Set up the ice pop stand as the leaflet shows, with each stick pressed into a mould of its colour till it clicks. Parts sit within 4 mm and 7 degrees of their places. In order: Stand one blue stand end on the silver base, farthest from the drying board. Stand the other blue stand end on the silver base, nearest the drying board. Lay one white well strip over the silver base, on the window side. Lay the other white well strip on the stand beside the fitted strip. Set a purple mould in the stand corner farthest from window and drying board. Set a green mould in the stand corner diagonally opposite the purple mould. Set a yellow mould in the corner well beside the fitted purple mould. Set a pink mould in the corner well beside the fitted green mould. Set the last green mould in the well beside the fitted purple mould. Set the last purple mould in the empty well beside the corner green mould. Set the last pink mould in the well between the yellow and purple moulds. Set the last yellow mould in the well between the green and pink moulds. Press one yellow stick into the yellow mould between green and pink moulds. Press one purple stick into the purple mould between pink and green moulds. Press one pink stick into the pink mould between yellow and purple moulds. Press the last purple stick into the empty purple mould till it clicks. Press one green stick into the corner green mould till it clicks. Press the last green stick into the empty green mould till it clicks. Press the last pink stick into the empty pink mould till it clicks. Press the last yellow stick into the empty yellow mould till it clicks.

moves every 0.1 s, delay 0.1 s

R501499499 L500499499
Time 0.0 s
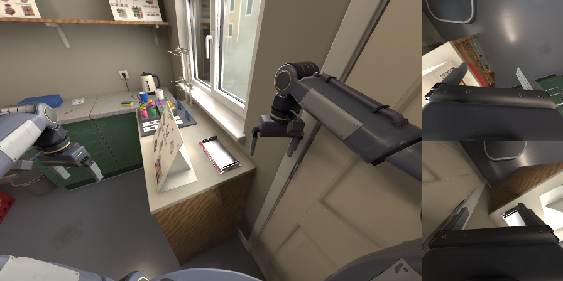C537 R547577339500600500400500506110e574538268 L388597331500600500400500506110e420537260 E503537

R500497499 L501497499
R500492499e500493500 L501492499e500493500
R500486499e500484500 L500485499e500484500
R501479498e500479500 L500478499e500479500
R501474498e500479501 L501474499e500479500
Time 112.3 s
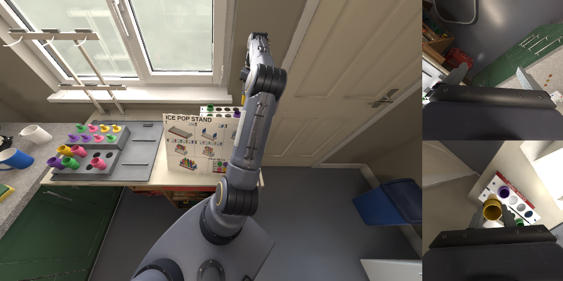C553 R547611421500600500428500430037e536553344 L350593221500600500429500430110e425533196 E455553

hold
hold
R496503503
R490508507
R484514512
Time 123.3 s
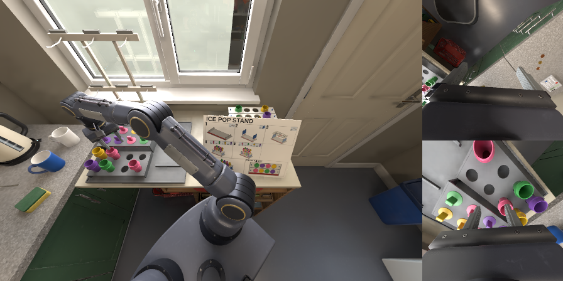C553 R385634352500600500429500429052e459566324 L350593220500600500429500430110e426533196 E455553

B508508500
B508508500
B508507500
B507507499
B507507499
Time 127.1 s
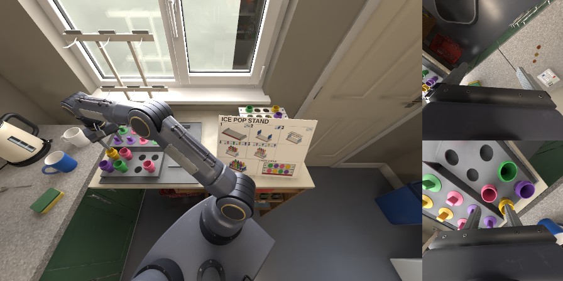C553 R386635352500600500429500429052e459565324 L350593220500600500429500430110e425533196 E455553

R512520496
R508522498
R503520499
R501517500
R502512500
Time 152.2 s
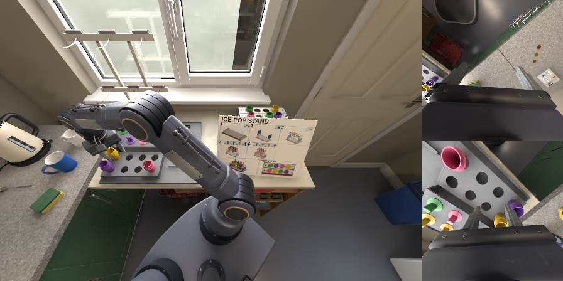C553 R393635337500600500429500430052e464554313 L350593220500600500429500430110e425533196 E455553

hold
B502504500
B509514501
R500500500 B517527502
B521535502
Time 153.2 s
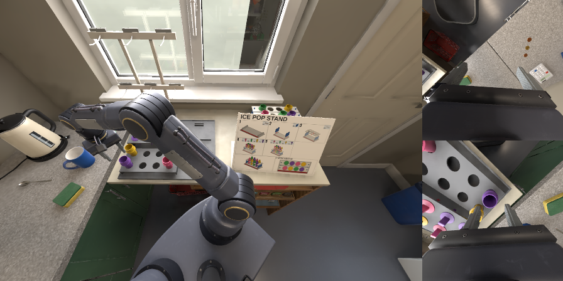C553 R393635338500600500429500430052e466553314 L351593221501600500429501430110e427533196 E455553

hold
hold
hold
hold
hold
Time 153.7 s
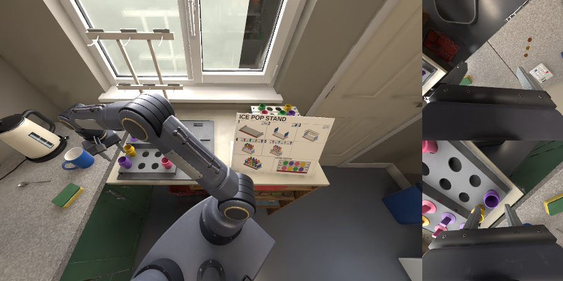C553 R392635337500600500429500430052e464554313 L350593220500600500429500430110e425533196 E455553

R503508500
R504518500
R504524500
R502524500
R502520500
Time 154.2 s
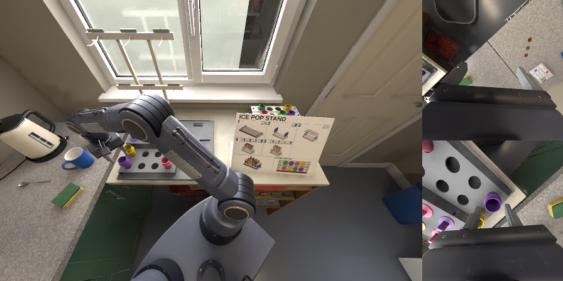C553 R393642337500600500429500430052e463555314 L350593220500600500429500430110e425533196 E455553

R502514500
R502507500
hold
hold
R501499500500500500460
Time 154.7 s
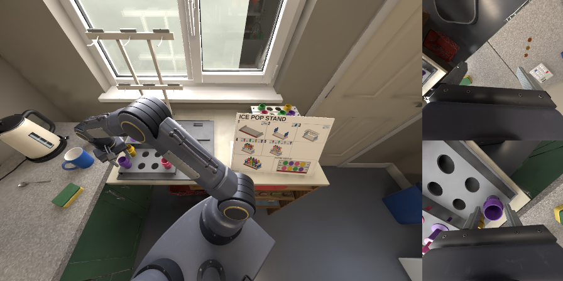C553 R393649337500600500429500430052e461557314 L350593220500600500429500430110e425533196 E455553

R501499500500500500460
R502499500500500500460
hold
R501499500500500500460
hold
hold
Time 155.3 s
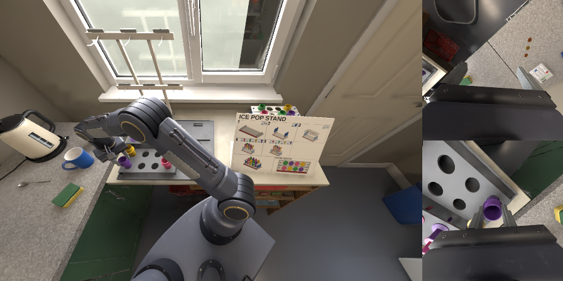C553 R393649337500600500429500430037e461557314 L350593220500600500429500430110e425533196 E455553

hold
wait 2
R502489500
R502476500
R502461500
R502451501
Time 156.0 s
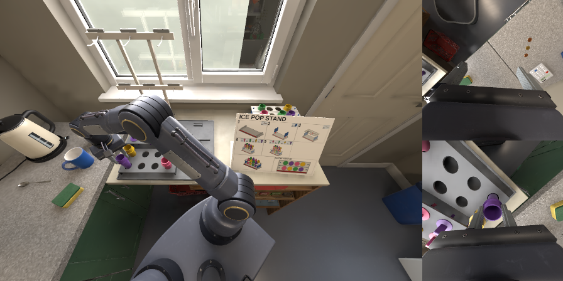C553 R393642337500600500429500430037e462556314 L350593220500600500429500430110e425533196 E455553

R508449504
R517452509
R530465517
R541478524500500500500
R546489527
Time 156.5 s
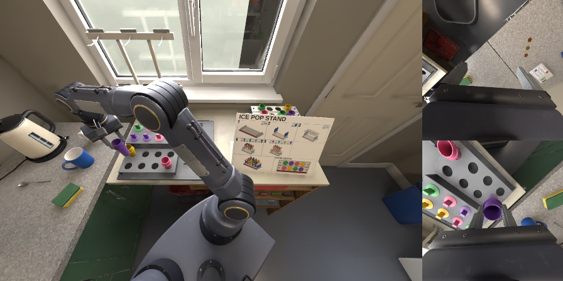C553 R405618345500600500429500430037e477544315 L350593220500600500429500430110e425533196 E455553

R546495527
R547498528
R549498528
R549497528
R548497528
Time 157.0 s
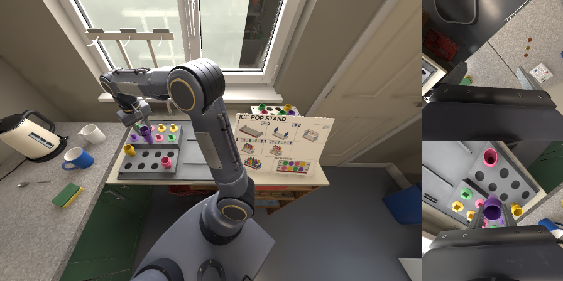C553 R428616358500600500429500430037e492539318 L350593220500600500429500430110e425533196 E455553

R547498528
R547498527
R547497527
R548497528
R548497528
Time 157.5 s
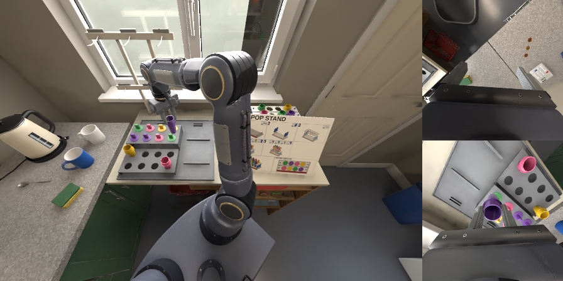C553 R454615374500600500429500430037e507536321 L350593220500600500429500430110e425533196 E455553

R547498527
R548498528
R547497528
R548497528
R547498527
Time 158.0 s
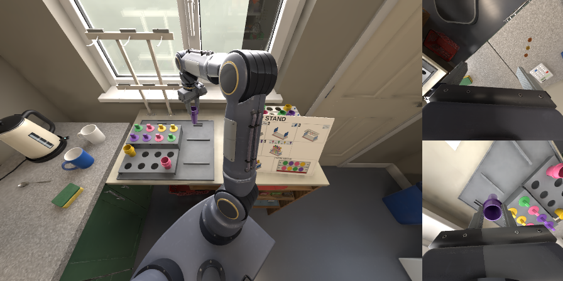C553 R480614389500600500429500430037e517536323 L350593220500600500429500430110e425533196 E455553

R546498527
R546498527
R548498527
R547497527
R548497528
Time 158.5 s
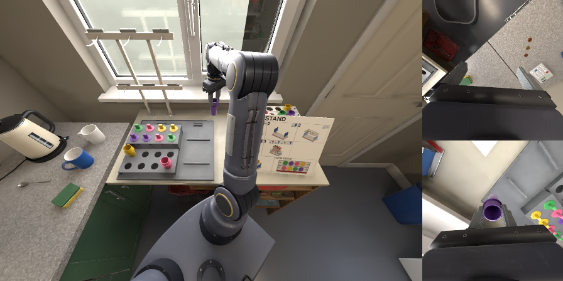C553 R508613406500600500429500430037e521540330 L350593220500600500429500430110e425533196 E455553

R547498527
R546498526
R544498525
R534498520501500500500
R524498513
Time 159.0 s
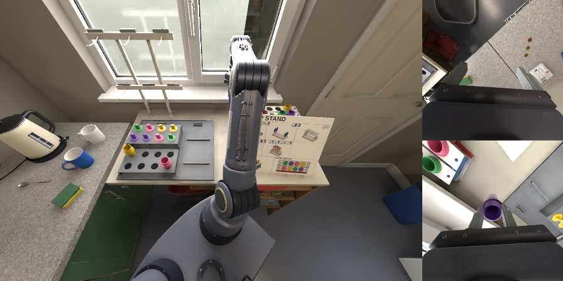C553 R530612419500600500429500430037e523547340 L350593220500600500429500430110e425533196 E455553

R512499506
hold
hold
hold
hold
hold
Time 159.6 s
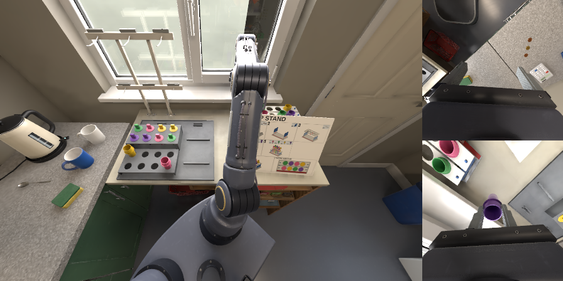C553 R534612422500600500429500430037e524551344 L350593220500600500429500430110e425533196 E455553

R500499498
R499499498
hold
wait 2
B498498500
B492492500
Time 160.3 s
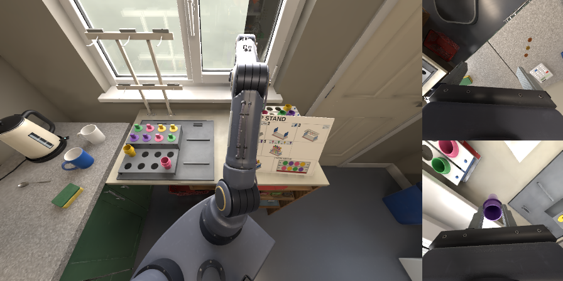C553 R534612422500600500429500430037e525550344 L350593220500600500429500430110e425533196 E455553

B484483500
L504498499 B475474500
B467467500
B463462499
B458457499
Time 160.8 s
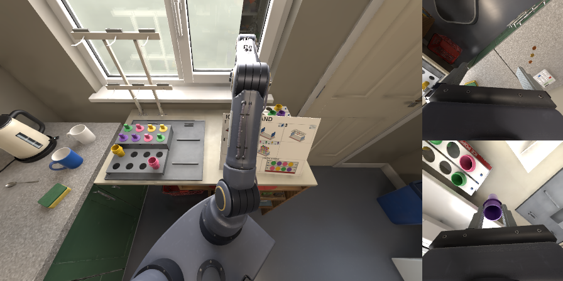C553 R534612421500600500429500430037e522550343 L350593220500600500429500430110e422533196 E455553

B456455500
B457456500
B458457499
R499499499 B461460499
B465465500
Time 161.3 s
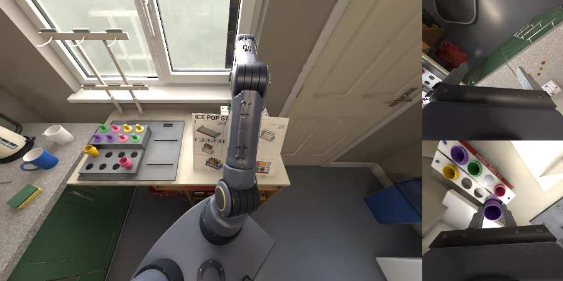C553 R534612422500600500429500430037e521550344 L350593220500600500429500430110e421533196 E455553

B473472500
B481480500
B489489500
hold
hold
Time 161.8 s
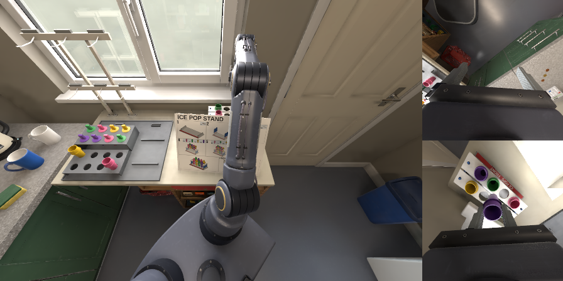C553 R533612421500600500429500430037e523550344 L350593220500600500429500430110e423533196 E455553

hold
hold
hold
hold
hold
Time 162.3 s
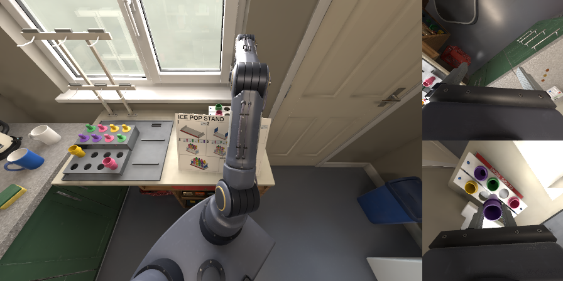C553 R534612422500600500429500430037e524550344 L350593220500600500429500430110e424533196 E455553

R495503503
R490507508
R484512514
R480514517
R483513514
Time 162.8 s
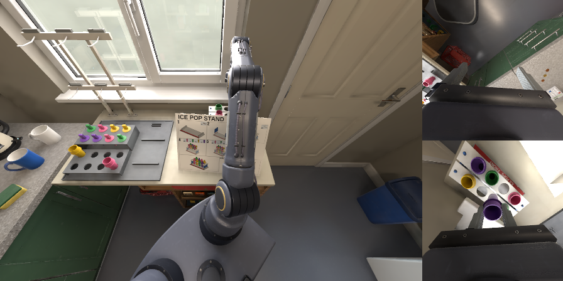C553 R527617427500600500429500430037e521556349 L350593220500600500429500430110e424533196 E455553

R488508509
R495503504
hold
hold
hold
R501508499
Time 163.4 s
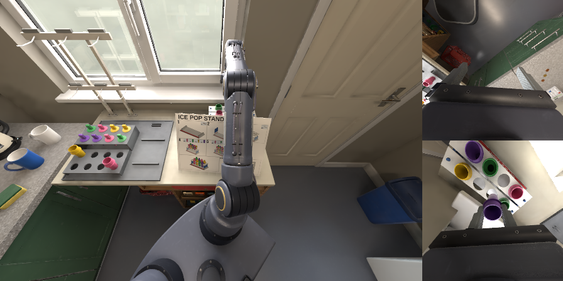C553 R524620430500600500429500430037e520559352 L350593220500600500429500430110e425533196 E455553

R502518500
R502525500
R501528499
R501528498
R501528498
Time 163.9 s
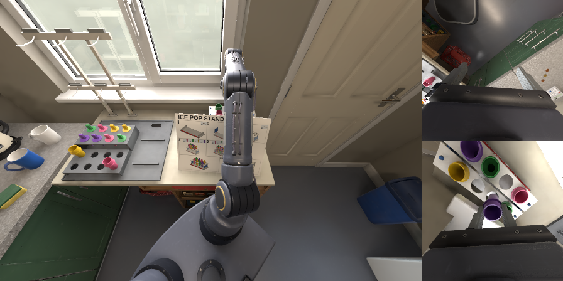C553 R524632430500600500429500430037e520561353 L350593220500600500429500430110e425533196 E455553

R501526499
R500522499
R500516499
R500511499
hold
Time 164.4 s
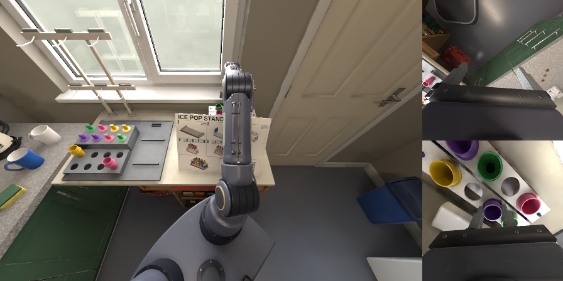C553 R525644430500600500429500430037e519563355 L350593220500600500429500430110e425533196 E455553

R500501499
hold
hold
R501499499
hold
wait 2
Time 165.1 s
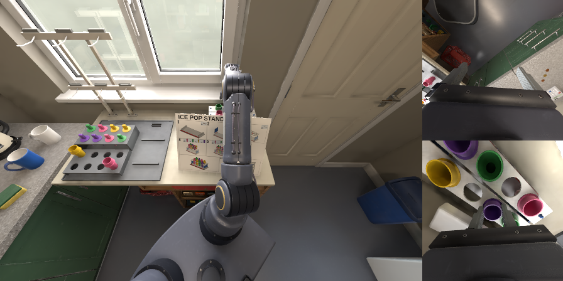C553 R525645430500600500429500430037e520563355 L350593220500600500429500430110e425533196 E455553

R500499499500500500515
hold
hold
hold
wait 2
R501496499
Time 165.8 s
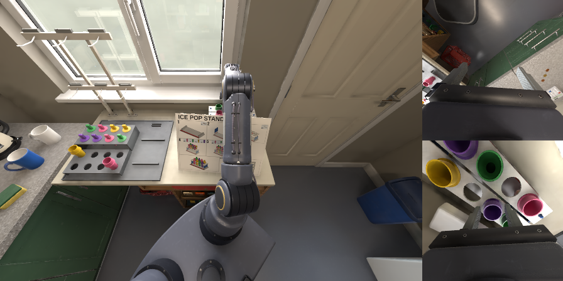C553 R524645430500600500429500430052e519563355 L350593220500600500429500430110e425533196 E455553

R501488499
R497477498
R488468495
R476468490
R463482485
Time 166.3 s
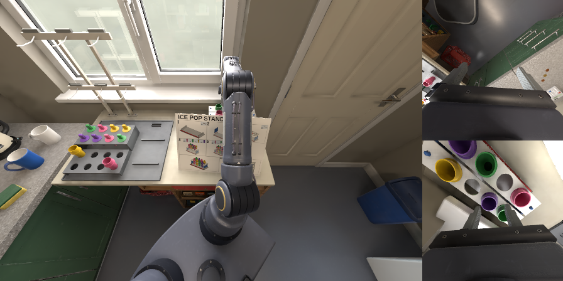C553 R519633429500600500429500430052e518558351 L350593220500600500429500430110e424533196 E455553

R454494483
R452499483
R451499482
R452499482
R451499482
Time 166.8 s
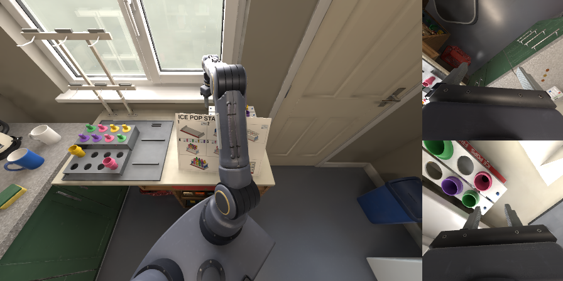C553 R493631420500600500429500430052e509552345 L350593220500600500429500430110e425533196 E455553

R451499482
R453500482
R452500482
R452499483
R451499482
